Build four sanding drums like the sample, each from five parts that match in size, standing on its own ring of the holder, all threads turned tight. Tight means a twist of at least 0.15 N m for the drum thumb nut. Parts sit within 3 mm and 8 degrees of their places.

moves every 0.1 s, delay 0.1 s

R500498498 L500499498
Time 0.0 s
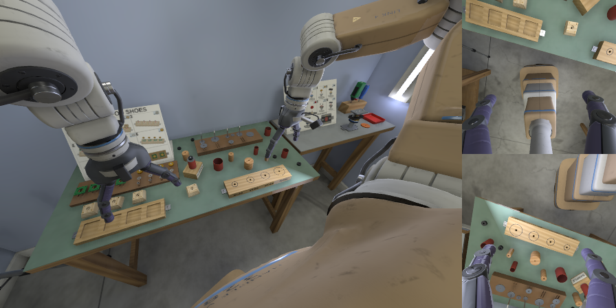C543 R544589351500600500420500440126t500426646i500574647e586500320 L451580295500600500580500559126t500575646i500426647e425503246

hold
R502499499
R506499500500502501500
R510499501501503503500
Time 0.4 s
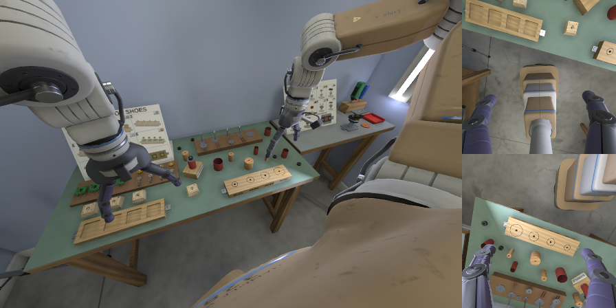C543 R545589351500600500419500441126t500426646i500574647e586500320 L451580295500600500581500559126t500575646i500426647e425503246

R513500501501503504500e515506494
R516503501500504504500e517507493
R517505500500504505500e520512493
R516508498499504507500e523517493
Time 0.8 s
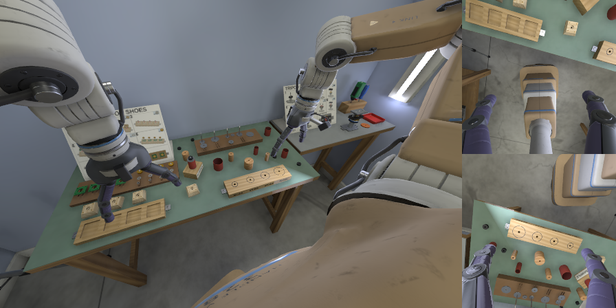C543 R550590352494600500417495445126t500426646i500574647e593503317 L451580295500600500581500559126t500575646i500426647e425503246

R514512496498503508500e523521493
R512517494498502509500
R506520492498501509500
R498523490497499510500e516533499
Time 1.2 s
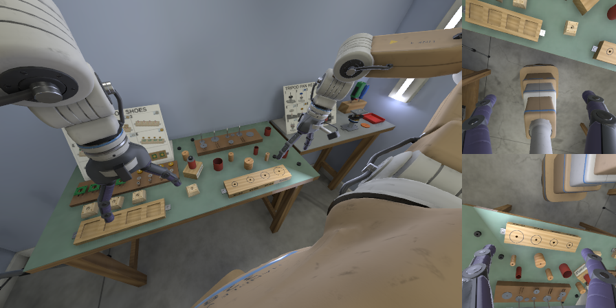C543 R556597351480598498416482449126t500426646i500574647e605513313 L451580295500600500581500559126t500575646i500426647e425503246

R490527487496496511500e513539502
R482528485496493511500e508543506
R473528482496490511500e502543510
R465526481497487511500e495540514
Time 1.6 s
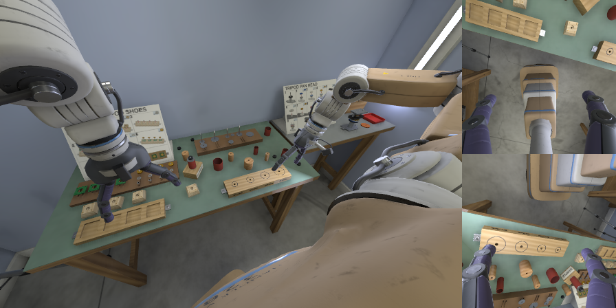C543 R550610346464593489425465445126t500426646i500574647e611529313 L450580295500600500580500559126t500575646i500426647e425503246

R458523480498484510500
R455518480499481509500e481535522
R454514480501479508500e475527524
R454510481503477506500e468518527
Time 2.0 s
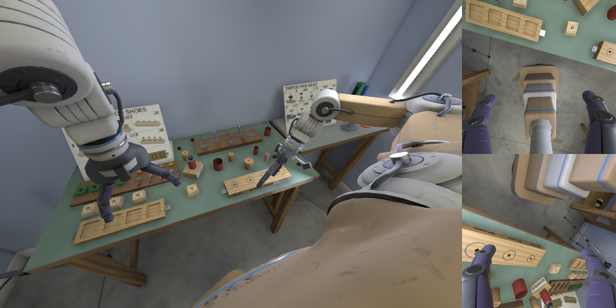C543 R531620337455586476448453429126t500426646i500574647e606546320 L450580295500600500580500559126t500575646i500426647e425503246

R458507482505475504500e464510527
R465504486508475502500e463503525
R471502489510475499500e461493524
R478500494511476497500e461486521
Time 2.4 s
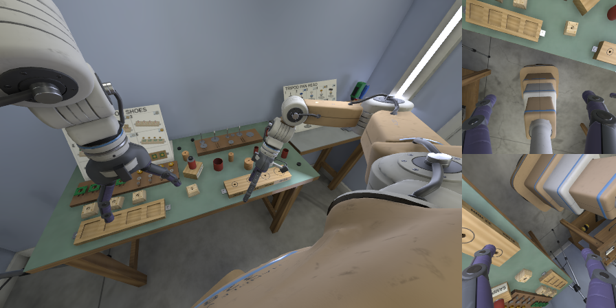C543 R514623331462587468481458411126t500426646i500574647e591551332 L451580295500600500580500559126t500575646i500426647e425503246

R484498500512478496500e464483516
R490496505513479495500e466477513
R496495510513481494500e469472510
R499493514513484493500e473473507
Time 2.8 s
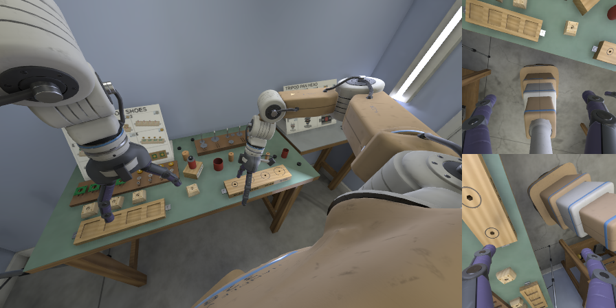C543 R509623332478594474510476404126t500426646i500574647e576542339 L451580295500600500581500559126t500575646i500426647e426503246

R502491517513486493500e474474503
R504490518513488493500e479476501
R505488518512490493500e480475499
R506489515510492494500e484480498
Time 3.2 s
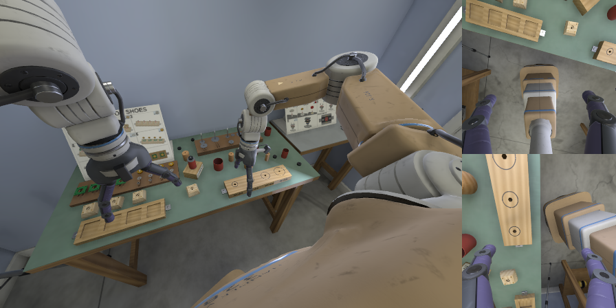C543 R510620340491599488527490404126t500426646i500574647e566531341 L451580295500600500581500559126t500575646i500426647e426503246

R505490512508494495500e488484498
R504492509506496496500e489488498
R502495505
R501497501501499499500
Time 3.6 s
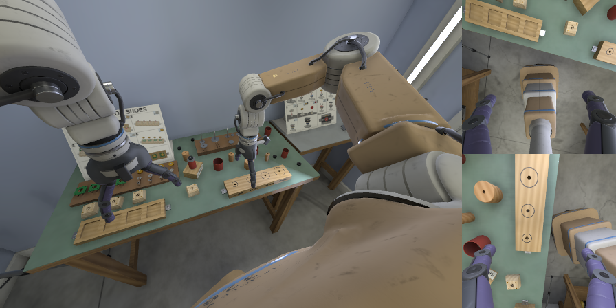C543 R513617347499600499536500407126t500426646i500574647e561523340 L451580295500600500581500559126t500575646i500426647e426503246

hold
hold
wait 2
R499498497
R499497496
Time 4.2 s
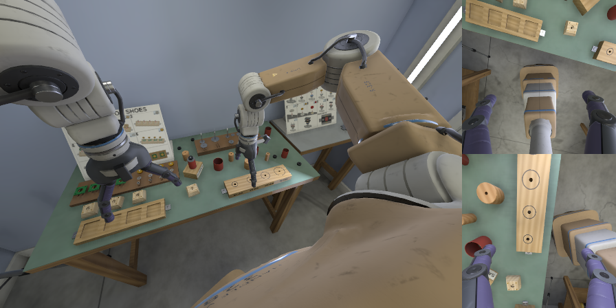C543 R513616347500600500537500407126t500426646i500574647e561523340 L451580295500600500581500559126t500575646i500426647e426503246

hold
hold
hold
L490499492500495500500t500488500i500512500
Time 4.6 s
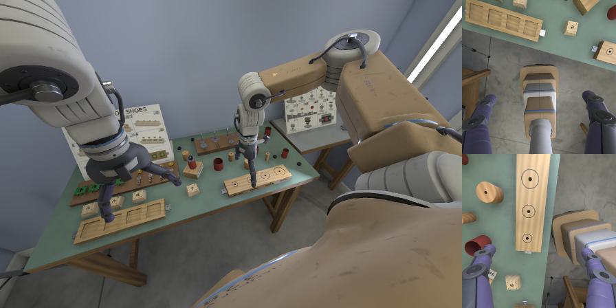C543 R513616347500600500537500407126t500426646i500574647e560522340 L451580295500600500581500559126t500575646i500426647e426503246

L479500486500490500500e479494490
L467500478500484500500t500489500i500511500e470488481
L459500472500479500500t500493499i500510499e466487474
L453501469500475500500t500494500i500511500e461493471
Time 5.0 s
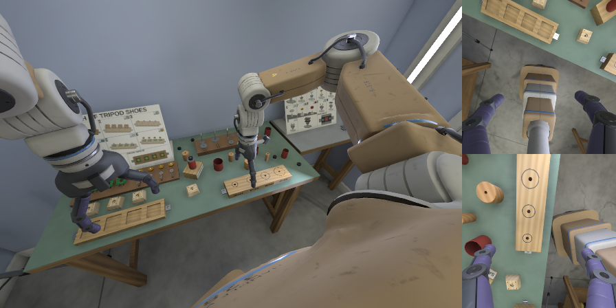C543 R512616347500600500537500407126t500426646i500574647e560523340 L440580288500600500568500573107t500562646i500438647e417500241

L450501467500474500500t500494500i500511500e463495468
L449501467500473500500t500494500i500512500e465497466
L449501467499473500500t500493500i500512500e467501467
L448501467499473500500t500493500i500512500
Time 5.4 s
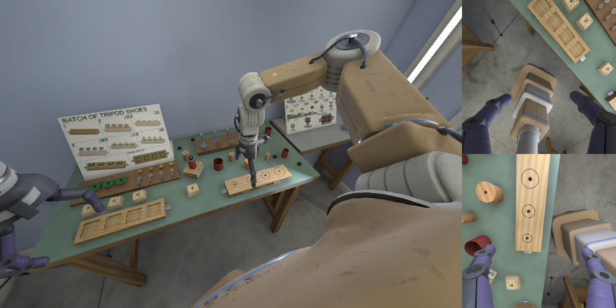C543 R513616347500600500537500407126t500426646i500574647e561523340 L418581275500600501534499594086t500554646i500452647e400497226

L448501467499473501500t500492500i500512500e475503465
L448501467500473501500t500492500i500512500e481501465
L449501467500474501500t500492500i500512500e482503466
L450501467499474500500t500492500i500512500e484507470
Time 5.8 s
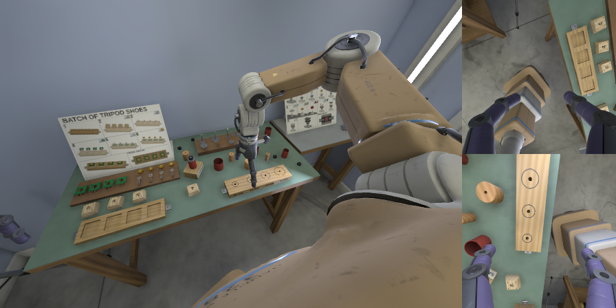C543 R513616347500600500537500407126t500426646i500574647e561523340 L395582261500600501493499600062t500545646i500466647e388498210

L449501467499473500500t500490500i500512500
L449501468500473501500t500488500i500511500
L449500468500474501500t500488500i500506500
L448500467499473501500t500488500i500505500
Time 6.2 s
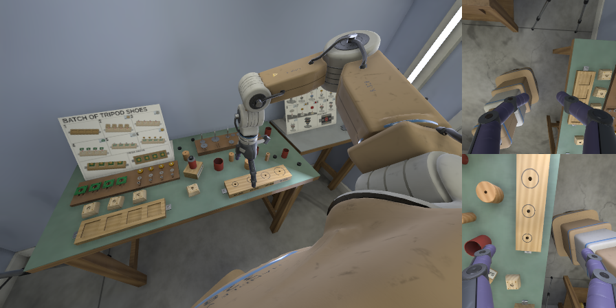C543 R513616347500600500537500407126t500426646i500574647e561523340 L373583248501600501454500589037t500533646i500479647e381502196

L448501468499473501500t500488500i500502500
L449501469499474502500t500497499i500507498
L449501468499473502500t500496500i500501500e497505500
L454500471499475501500t500497499i500504499
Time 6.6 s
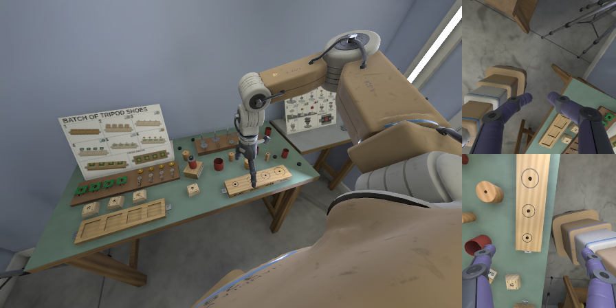C543 R513616347500600500537500407126t500426646i500574647e561523340 L350584234501600500422501563022t500522646i500484646e377507188

L459499475499479502500t500493499i500506498
L470499481499484502500t500498500i500498500
L480498488500490502500
L491497494500495501500
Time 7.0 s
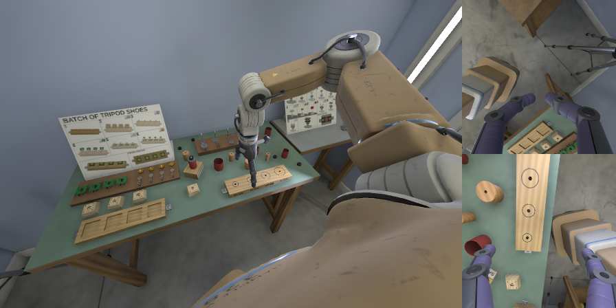C543 R513616347500600500537500407126t500426646i500574647e561523340 L335585225501600500408501540013t500517645i500487645e376510191

L498498498
hold
hold
hold
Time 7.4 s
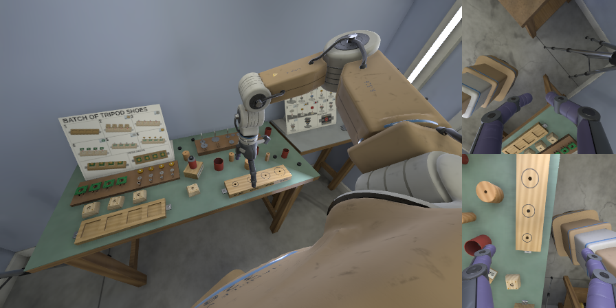C543 R513616347500600500537500407126t500426646i500574647e561523340 L332585224500600500407500536019t500518646i500482646e376510192

L502498500500500501500
B501500498
B502499493
B504497485
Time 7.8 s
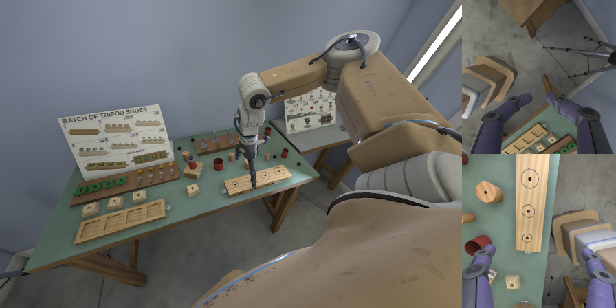C543 R513616347500600500537500407126t500426646i500574647e561523341 L332585224500600500407500536019t500518646i500482646e376510192

R502499500 B507496477
B510495469
B512494460
B513492454
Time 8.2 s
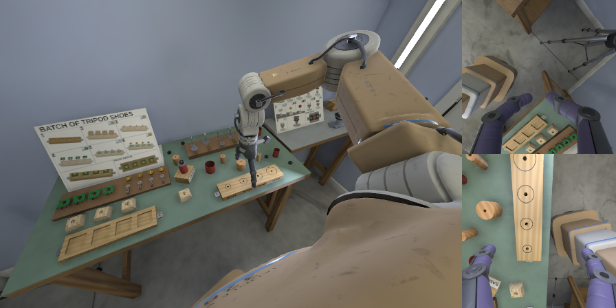C543 R513616347500600500537500407126t500426646i500574647e560523341 L332585224500600500407500536019t500518646i500482646e377510190

B515491448
B518490441
B519489436
B520488431
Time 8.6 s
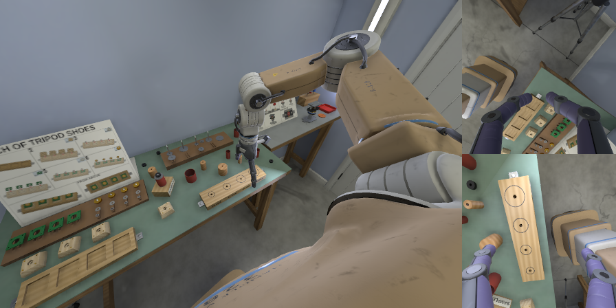C543 R513616347500600500537500407126t500426646i500574647e559523341 L332585224500600500407500536019t500518646i500482646e377510188

B522487427
B523486423
B523486422
B524486419
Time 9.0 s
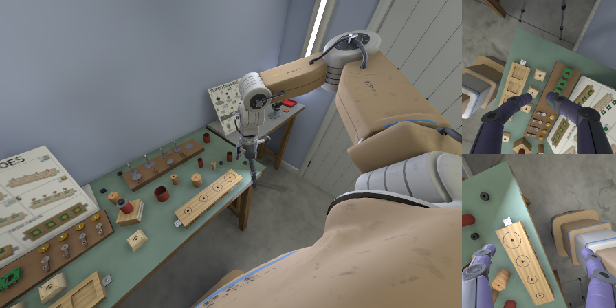C543 R513616347500600500537500407126t500426646i500574647e559523341 L332585224500600500407500536019t500518646i500482646e378510187

B524486417
B524485417
B524485419
B523486421
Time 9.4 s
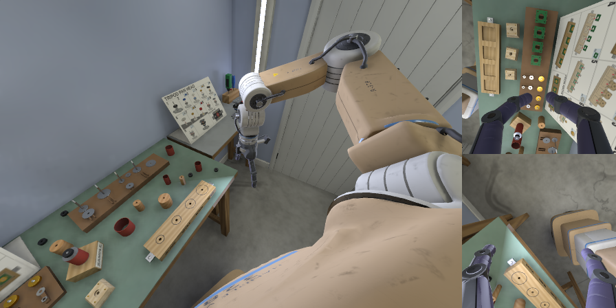C543 R513616347500600500537500407126t500426646i500574647e562523340 L332585224500600500407500536019t500518646i500482646e377510192

B522486423
B522487427
B521488429
B519489434
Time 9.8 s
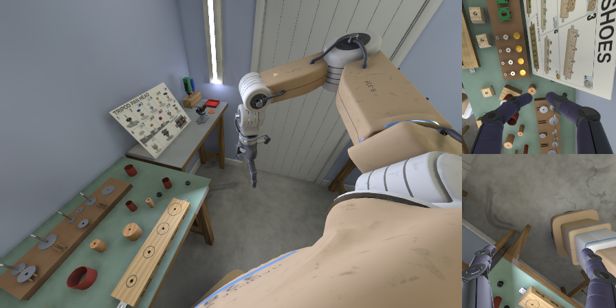C543 R513616347500600500537500407126t500426646i500574647e559523341 L332585224500600500407500536019t500518646i500482646e377510187

B518490440
B517490445
B514491451
B512493459
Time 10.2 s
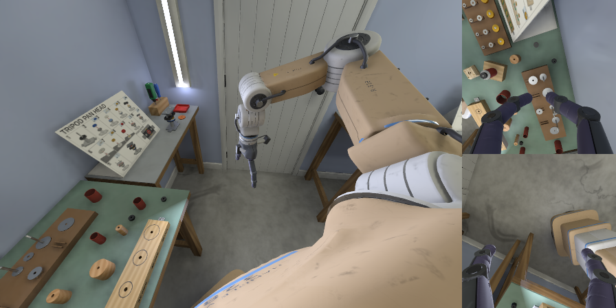C543 R513616347500600500537500407126t500426646i500574647e560523340 L332585224500600500407500536019t500518646i500482646e377510188

B510495467
B508496474
B505497482
B503498490
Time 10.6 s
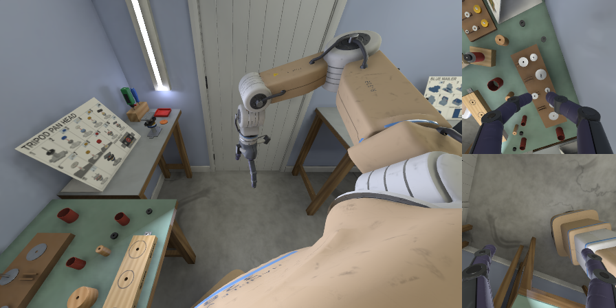C543 R513616347500600500537500407126t500426646i500574647e561523340 L332585224500600500407500536019t500518646i500482646e376510190

hold
hold
hold
hold
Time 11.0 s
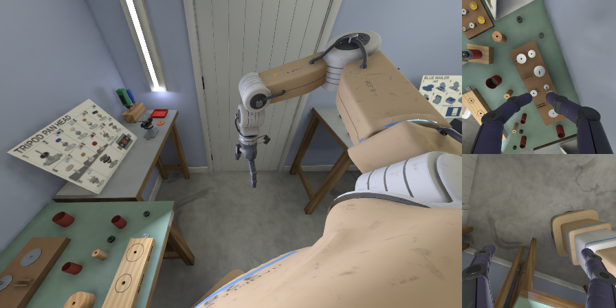C543 R513616347500600500537500407126t500426646i500574647e562523340 L332585224500600500407500536019t500518646i500482646e376510192

hold
hold
L502508500
L503518500
L503529501
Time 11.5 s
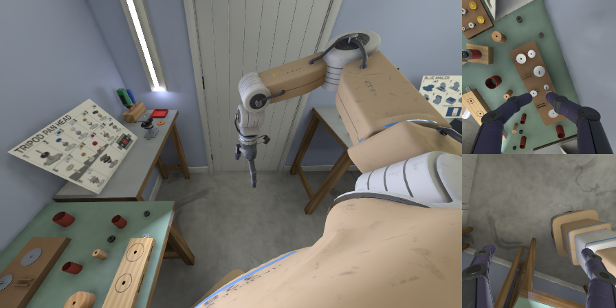C543 R513616347500600500537500407126t500426646i500574647e561523340 L332586224500600500407500536019t500518646i500482646e376511191

L502536502
L502541502
L503542502501501500500
L503543503e492530502
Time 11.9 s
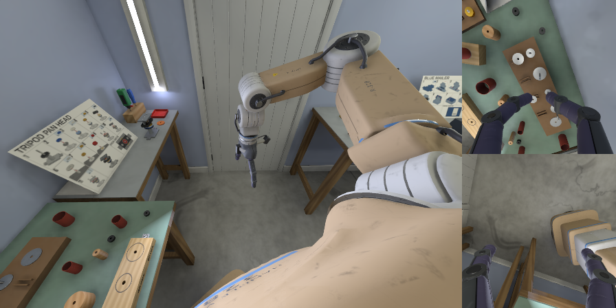C543 R513616347500600500537500407126t500426646i500574647e562523340 L333602225500600499407500536019t500518646i500482646e372519190

L503542502e493531502
L502540501e495529505
L502538501e496526505
L502531501500501501500e497524506
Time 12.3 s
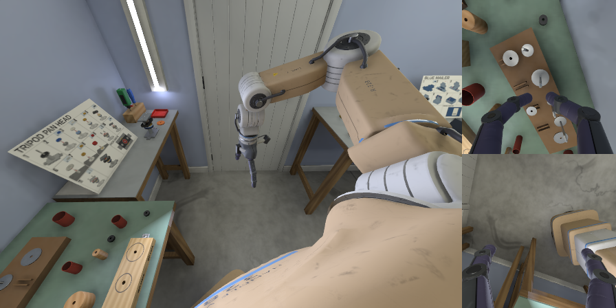C543 R513616347500600500537500407126t500426646i500574647e562522340 L333621226500600500407500536019t500518646i500482646e370531191

L502524500e499520506
L502517499
L502510499
L502503500
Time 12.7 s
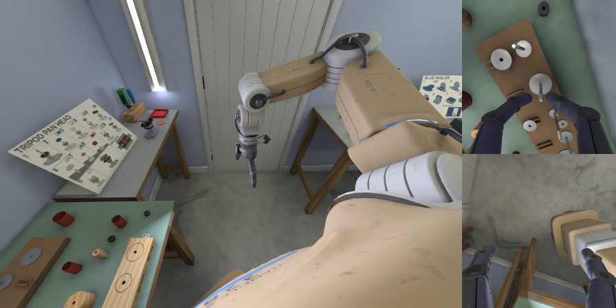C543 R513616347500600500537500407126t500426646i500574647e562522340 L333633226500600499407500537019t500518646i500482646e369539192

hold
hold
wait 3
L503497499
hold
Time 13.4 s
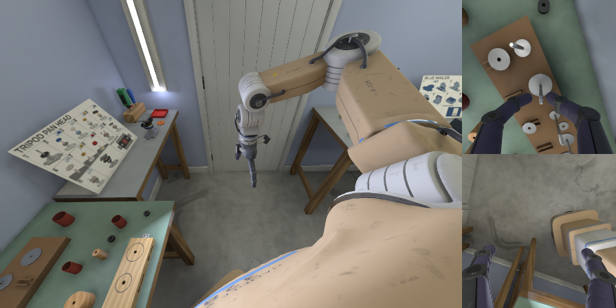C543 R513616347500600500537500407126t500426646i500574647e562522340 L333634227500600500407500537019t500518646i500482646e369540192

hold
hold
L500499500500499500500t500495500i500504500
L499499500
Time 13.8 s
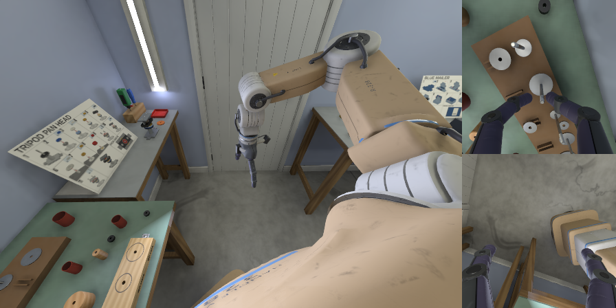C543 R513616347500600500537500407126t500426646i500574647e562522340 L334634227500600500407500537019t500518646i500482646e369540192

L499499500
L499499500t500495500i500504500
Lt500496500i500504500
Lt500496500
